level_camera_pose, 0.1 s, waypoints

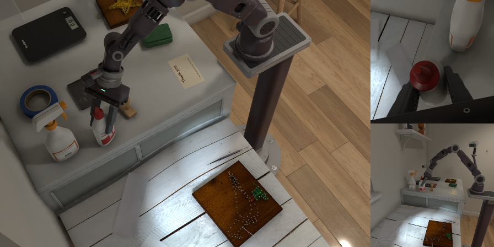R -245 1080 598, -24 86 -45, -88 0 48, 40. Camera 1329, 0 87 49, 100 0 0
R439770400476586455412500548040

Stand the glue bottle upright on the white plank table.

R439769400476586455412500548033
